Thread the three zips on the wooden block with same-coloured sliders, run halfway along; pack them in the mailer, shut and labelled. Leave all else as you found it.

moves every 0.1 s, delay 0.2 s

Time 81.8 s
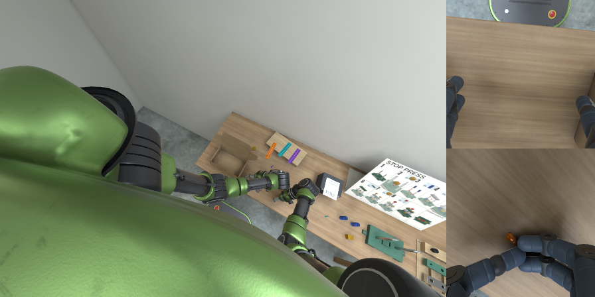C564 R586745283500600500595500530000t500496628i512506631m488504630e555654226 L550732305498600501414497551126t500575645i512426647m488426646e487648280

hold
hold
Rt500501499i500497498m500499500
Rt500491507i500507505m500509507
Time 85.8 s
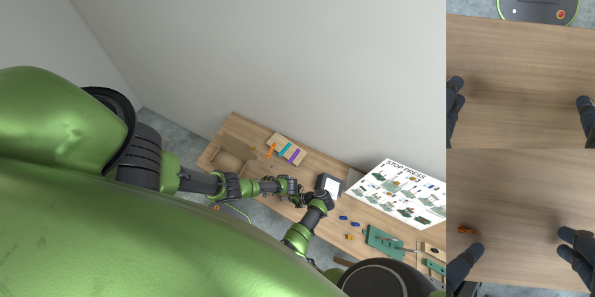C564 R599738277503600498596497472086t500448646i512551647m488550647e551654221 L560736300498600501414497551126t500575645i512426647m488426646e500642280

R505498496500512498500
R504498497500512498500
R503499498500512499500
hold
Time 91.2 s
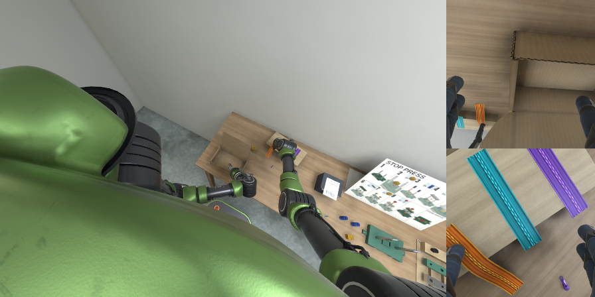C564 R594733358530595501532491406126t500424645i512574646m488574646e563643264 L523720321522587545413496550126t500575645i512426647m488426646e444654272

R507501510
R505501507
R503500503t500502501
R502497500
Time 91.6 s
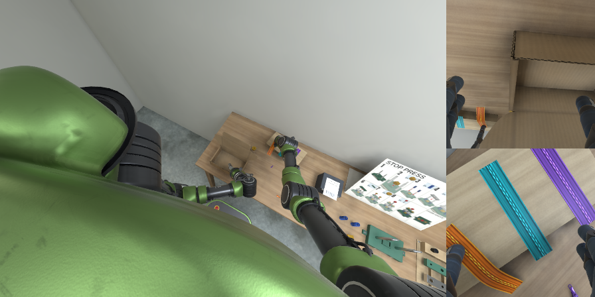C564 R596733362530595501532491406126t500424645i512574646m488574646e565639270 L523720321522587545413496550126t500575645i512426647m488426646e444654271

R501494498
R499491495
R496489492
R491490486t500499499
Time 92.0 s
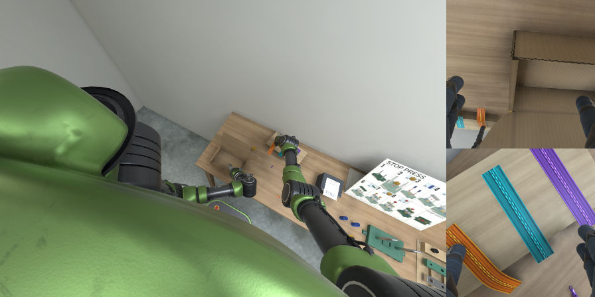C564 R597732363530595500532490406126t500426646i512574646m488574646e565638271 L523720321522587545413496550126t500575645i512426647m488426646e444654271

R487493480
R486496479
R488499482
R493500488
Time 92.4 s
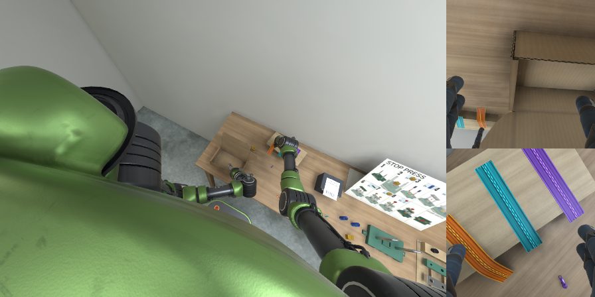C564 R594729358531595500532490406126t500425645i512574646m488574646e563643264 L523720321522587545413496550126t500575645i512426647m488426646e443654271

hold
R499500498
hold
hold
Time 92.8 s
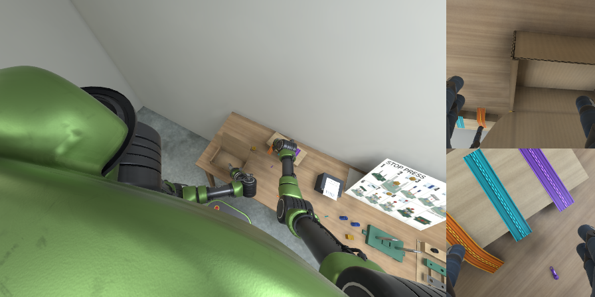C564 R592729355531595500532490406126t500425645i512574646m488574646e561646259 L523720321522587545413496550126t500575645i512426647m488426646e444654271

hold
R499505498
R499510498
R499512498
R500509500
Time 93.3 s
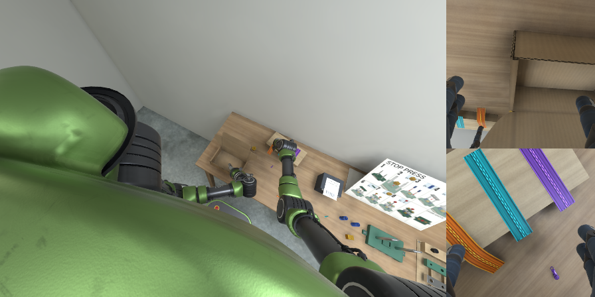C564 R592729355531595500532490406126t500425645i512574646m488574646e561646259 L523720321522587545413496550126t500575645i512426647m488426646e444654271

R502505503
R504502505
R506502507
R507502509t500501501
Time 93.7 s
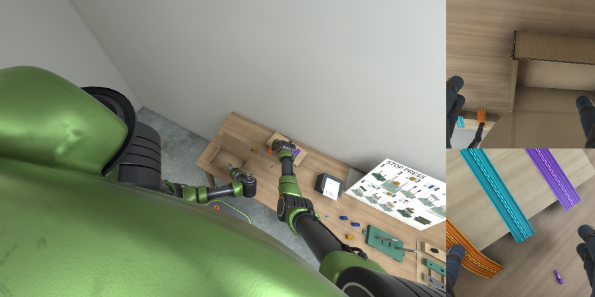C564 R592732355531595500532490406126t500424645i512574646m488574646e561645261 L523720321522587545413496550126t500575645i512426647m488426646e444654271

R507502510
R507501509
R506502509
R506501508t500502501
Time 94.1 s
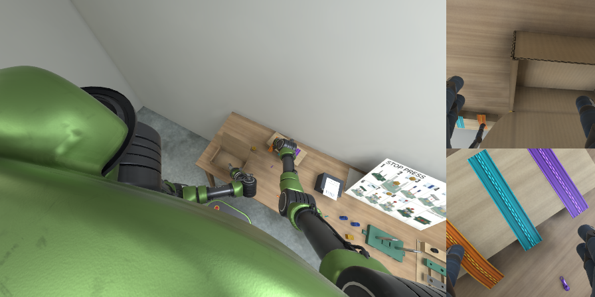C564 R594733358530595501532491406126t500424645i512574646m488574646e563642265 L523720321522587545413496550126t500575645i512426647m488426646e444654272

R505501506
R503500502
R501498500t500502501
R500494498
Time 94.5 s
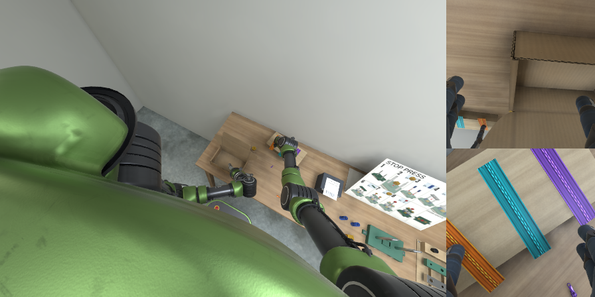C564 R596733361530595501532491406126t500424645i512574646m488574646e565640270 L523720321522587545413496550126t500575645i512426647m488426646e444654272

R498491495
R497488493
R494487490t500499499
R493487489
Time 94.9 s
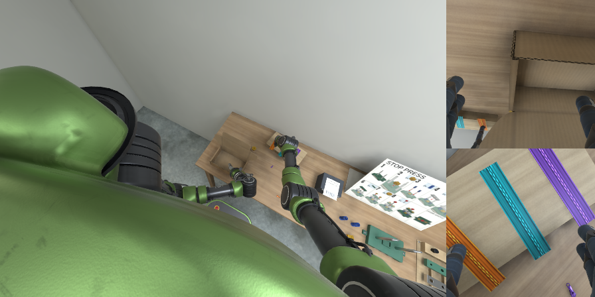C564 R596731361531595500532490406126t500426646i512574646m488574646e564640269 L523720321522587545413496550126t500575645i512426647m488426646e443654271

R494491490
hold
R499498498
hold
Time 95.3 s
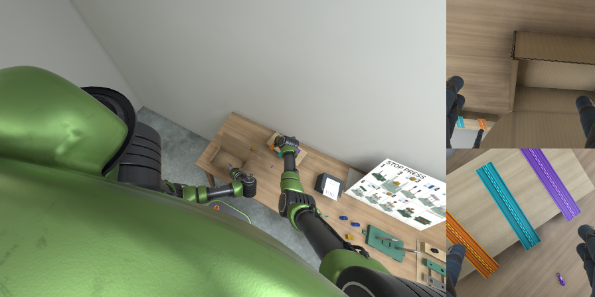C564 R595727358531595500532490406126t500425645i512574646m488574646e562644263 L523720321522587545413496550126t500575645i512426647m488426646e444654271

hold
hold
R499498496499497500500t500509500i500491500m500491500
R499496492499495501500t500513500i500487500m500487500
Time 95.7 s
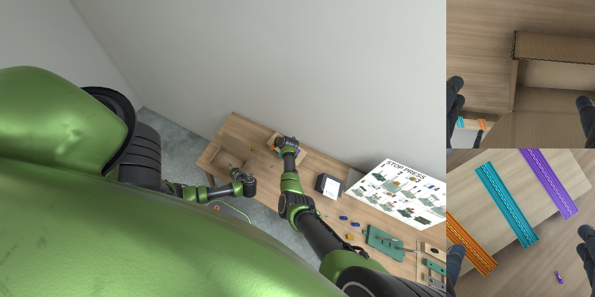C564 R594727358531595500532490406126t500425645i512574646m488574646e562644262 L523720321522587545413496550126t500575645i512426647m488426646e444654271

R499496490499493501500t500512500i500488500m500488500
R499496488499492502500t500511500i500489500m500488500
R499497486498490502500t500512500i500488500m500488500
R498499482498489502500t500512500i500488500m500488500
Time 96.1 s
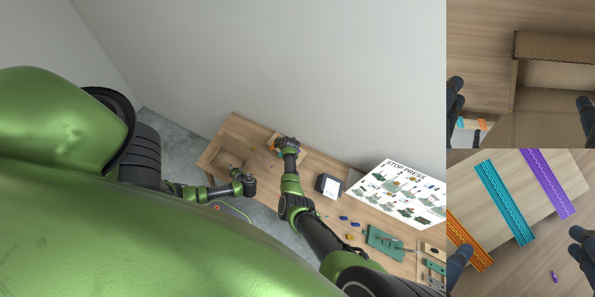C564 R594727356530595500536489407109t500436646i512562647m488562647e562645260 L523720321522587545413496550126t500575645i512426647m488426646e444654271

R498500479498489502500t500512500i500488500m500488500
R497501477498489502500t500512496i500488495m500488494
R497502475497488502500t500512491i500488491m500488490
R497504473497487503500t500513486i500487485m500487485
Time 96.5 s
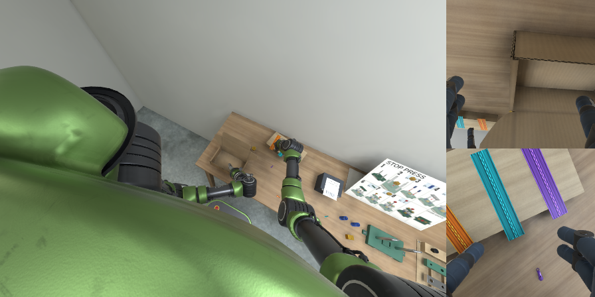C564 R593726351528596502547488413083t500449646i512549647m488549647e562647255 L523720321522587545413496550126t500575645i512426647m488426646e443654271

R497504472497486503500t500512487i500489488m500488489
R497505470497485503500t500511491i500489492m500489493
R497505470497484503500t500511496i500490497m500490497
R497505470497484503500t500509499i500490499m500489499
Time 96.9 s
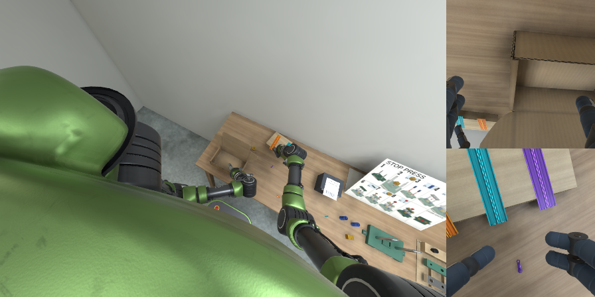C564 R593727343525597503560487421050t500465633i512533634m488532633e561650248 L523720321522587545413496550126t500575645i512426647m488426646e444654271

R498505469497483503500t500507500i500494500m500495500
R497505470497483503500t500503498i500497499m500497499
R497505469497482503500t500503500i500497500m500497500
R497504470497482503500t500505500i500495500m500495500
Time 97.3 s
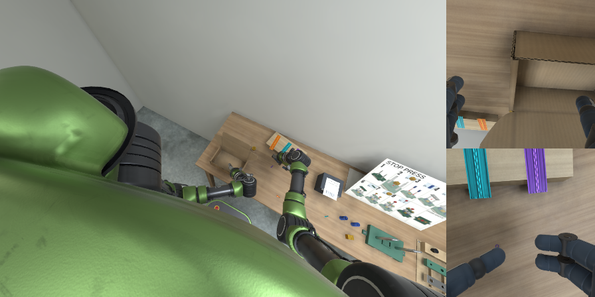C564 R592729333521598504574487434028t500476630i512522631m488521631e560651242 L523720321522587545413496550126t500575645i512426647m488426646e444654271

R497504470496482503500t500504501
R497503470496482503500t500501500i500499500m500499500
R497503470497481503500t500504498i500496499m500496499
R497503469497481503500t500501500i500499500m500499500
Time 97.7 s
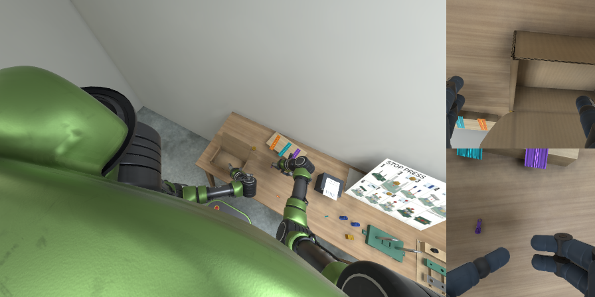C564 R591731323517599504587488451020t500481629i512518631m488517631e559653237 L523720321522587545413496550126t500575645i512426647m488426646e444654271

R497502470497481503500t500504498i500497499m500497499
R497503469497482503500t500507497i500495498m500495498
R497502470497482503500t500500501i500500501m500501500
R497502470497483503500i500501501
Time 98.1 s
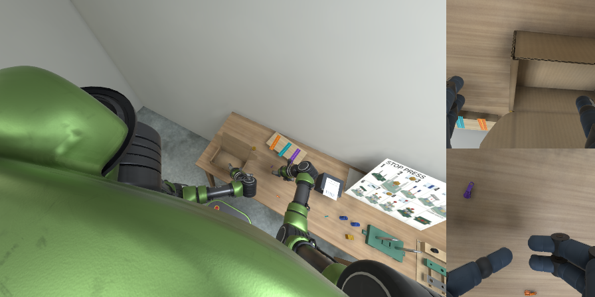C564 R590732313512599504595489472016t500483629i512516630m488515630e558653233 L523720321522587545413496550126t500575645i512426647m488426646e444654271

R496503470497483503500
R496504470498484503500
R496503471498485502500
R496503472498485502500
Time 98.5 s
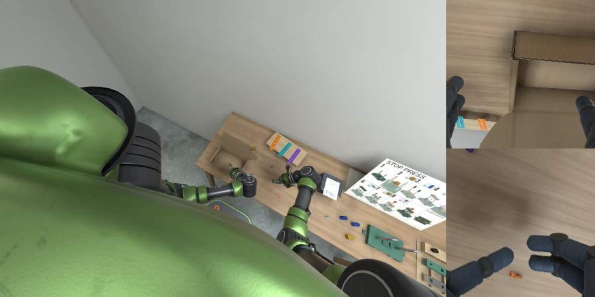C564 R589733303508600503599492492015t500484629i512515631m488516630e557654229 L523720321522587545413496550126t500575645i512426647m488426646e444654271

R496504475498486502500
R497505477498488502500
R497505479498489502500
R497505480498489502500
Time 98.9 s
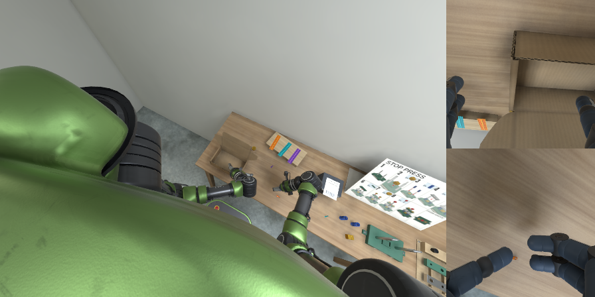C564 R588734294505600503599495510015t500483629i512516631m488516630e555654226 L523720321522587545413496550126t500575645i512426647m488426646e444654272

R497505484499490502500
R498505488499491502500
R498505491499492501500
R499505492499493501500
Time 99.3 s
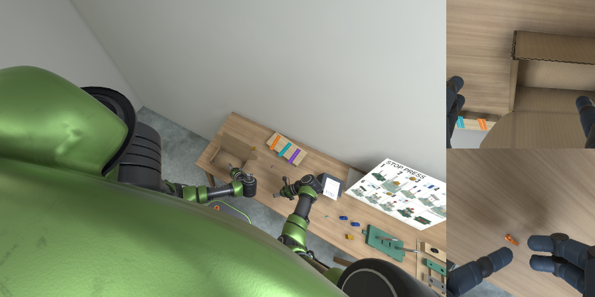C564 R587736287502600501597498523015t500483629i512516631m488516630e554654224 L523720321522587545413496550126t500575645i512426647m488426646e444654272

R499503494499495501500
hold
hold
hold
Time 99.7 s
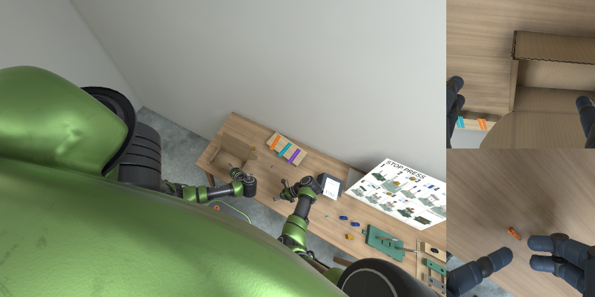C564 R586738285500600500595500531015t500483629i512516631m488516630e554654224 L523720321522587545413496550126t500575645i512426647m488426646e444654272

R500507499500501500500
R501514499
R501517499
R500515499
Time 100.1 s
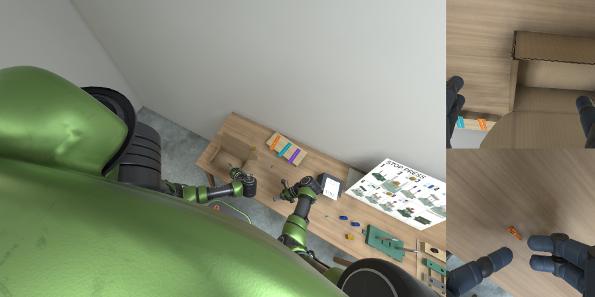C564 R586739284500600500595500532015t500483629i512516631m488516630e554654225 L523720321522587545413496550126t500575645i512426647m488426646e444654272

R499512499500501499500
R499508499
R499505499
R500502499500500500500
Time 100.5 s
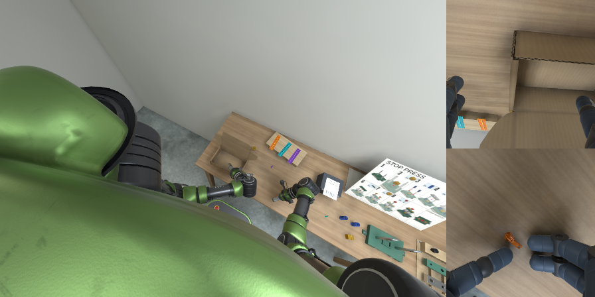C564 R586744284500600500595500531015t500483629i512516631m488516630e555654226 L523720321522587545413496550126t500575645i512426647m488426646e444654271

hold
Rt500499501
hold
hold
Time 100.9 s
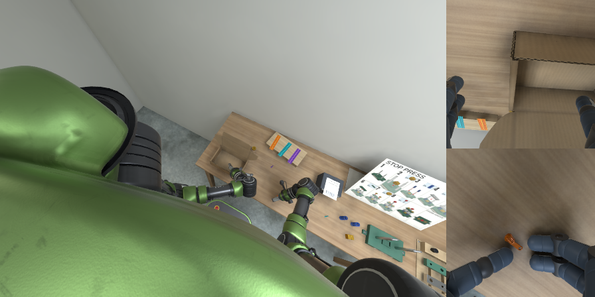C564 R587745284500600500595500531015t500484629i512516631m488516630e556654227 L524720321522587545413496550126t500575645i512426647m488426646e444654272

Rt500504501i500495500m500496501
hold
R500501499i500495500m500495500
Rt500504501i500495500m500495500
Rt500504501i500495500m500495500
Rt500504501i500495500m500495500
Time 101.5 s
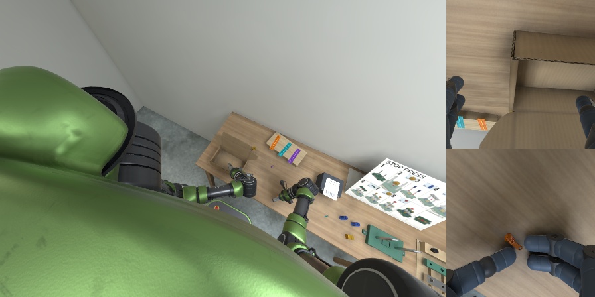C564 R587745284500600500595500531008t500487629i512511631m488513631e556654227 L524720321522587545413496550126t500575645i512426647m488426646e444654272

Rt500504501i500495500m500495500
Rt500504501m500495500
Rt500501499i500498499m500498499
Rt500502498i500498498m500498498
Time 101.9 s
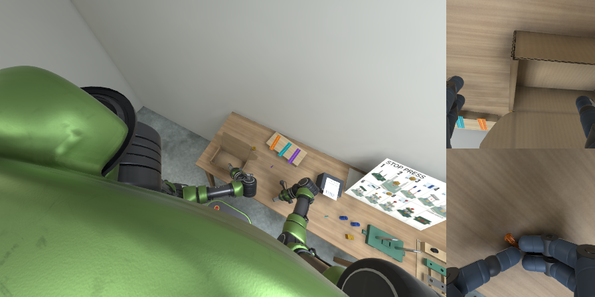C564 R587745284500600500595500531000t500492629i512506631m488507631e556654227 L523720321522587545413496550126t500575645i512426647m488426646e444654272

R500499500t500503498i500496498m500498498
R499495499t500503499
R499490499
R499487499
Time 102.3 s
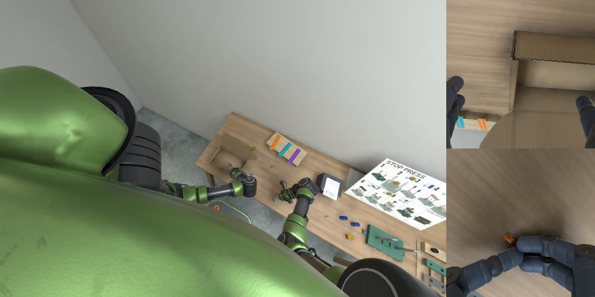C564 R587745284500600500595500531000t500494628i512505630m488505630e556654227 L523720321522587545413496550126t500575645i512426647m488426646e444654272

R499485499
R499483499
R499480499
R500478500
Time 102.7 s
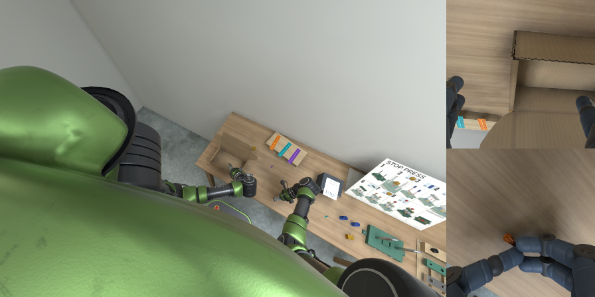C564 R587742284500600500595500531000t500494628i512504630m488504629e555654225 L523720321522587545413496550126t500575645i512426647m488426646e444654272

R500481500
hold
hold
hold
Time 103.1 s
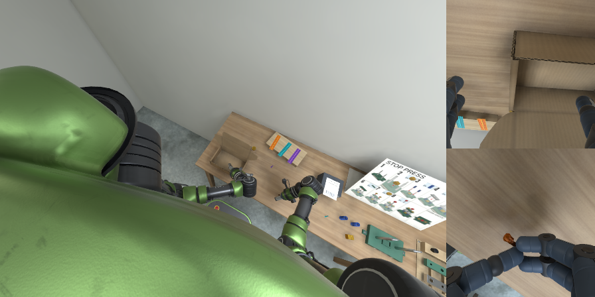C564 R587735284500600500595500531000t500494628i512504630m488504629e553654224 L523720321522587545413496550126t500575645i512426647m488426646e444654272

hold
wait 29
R497498506503506497500
R495497514506513494500
R492498525508520493500
